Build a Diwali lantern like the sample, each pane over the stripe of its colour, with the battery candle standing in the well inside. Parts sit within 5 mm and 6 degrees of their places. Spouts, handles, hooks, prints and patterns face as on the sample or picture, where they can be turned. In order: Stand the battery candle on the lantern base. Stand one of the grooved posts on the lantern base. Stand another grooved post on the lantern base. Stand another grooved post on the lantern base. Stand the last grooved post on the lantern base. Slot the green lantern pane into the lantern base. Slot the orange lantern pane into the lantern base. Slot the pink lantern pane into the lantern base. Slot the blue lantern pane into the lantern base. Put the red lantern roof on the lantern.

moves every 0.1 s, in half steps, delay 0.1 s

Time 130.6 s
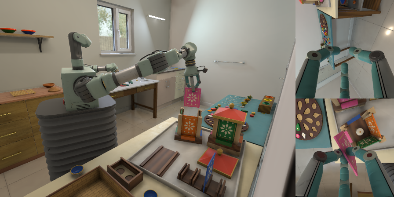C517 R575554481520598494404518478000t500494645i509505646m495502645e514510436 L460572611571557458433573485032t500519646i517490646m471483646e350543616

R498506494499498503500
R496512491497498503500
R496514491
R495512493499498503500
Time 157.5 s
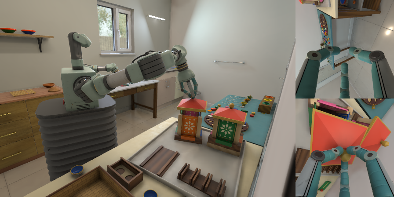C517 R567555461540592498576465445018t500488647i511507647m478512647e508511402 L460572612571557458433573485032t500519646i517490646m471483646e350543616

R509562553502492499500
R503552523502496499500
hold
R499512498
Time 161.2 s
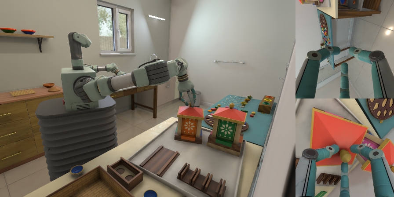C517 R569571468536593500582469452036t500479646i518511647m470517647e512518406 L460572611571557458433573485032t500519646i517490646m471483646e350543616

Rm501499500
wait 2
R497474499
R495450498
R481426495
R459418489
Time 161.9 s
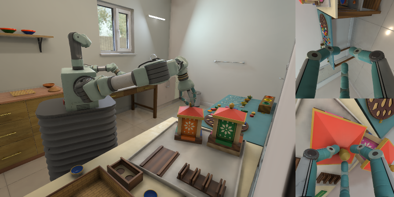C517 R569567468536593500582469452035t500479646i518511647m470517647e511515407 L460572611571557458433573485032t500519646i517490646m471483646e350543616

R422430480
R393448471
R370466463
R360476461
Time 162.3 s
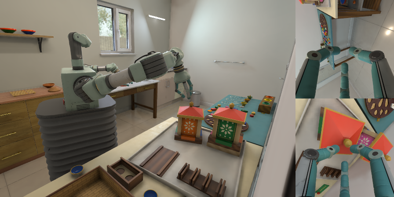C517 R557557465536593500582468452035t500479646i518511647m470517647e506510399 L460572611571557458433573485032t500519646i517490646m471483646e350543616

R363478462
R369480466
R393484471
R417488478
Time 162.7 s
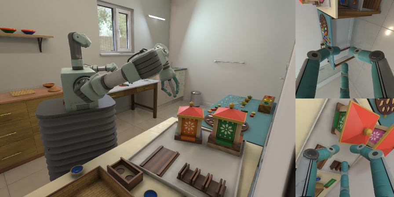C517 R536554460536593500582468452035t500479646i518511647m470517647e501508390 L460572611571557458433573485032t500519646i517490646m471483646e350543616

R451492486
hold
hold
hold
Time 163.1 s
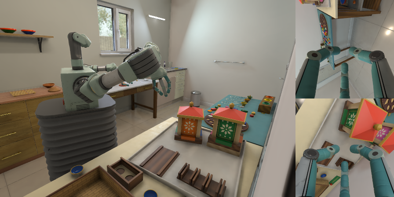C517 R527553458536593500582468452035t500479646i518511647m470517647e500507388 L460572611571557458433573485032t500519646i517490646m471483646e351543616

R498498496
hold
hold
hold
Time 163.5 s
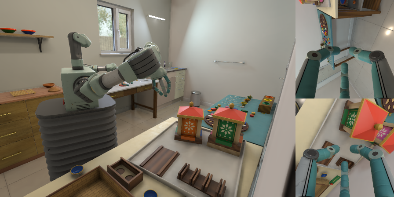C517 R527553458536593500582469452035t500479646i518511647m470517647e499507388 L460572611571557458433573485032t500519646i517490646m471483646e351543616

hold
hold
hold
hold
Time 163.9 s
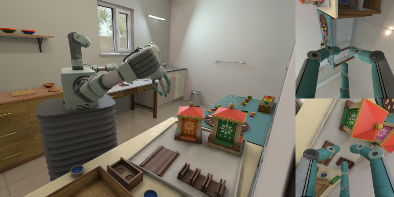C517 R527553457536593500582469452035t500479646i518511647m470517647e499507388 L460572611571557458433573485032t500519646i517490646m471483646e350543616

done
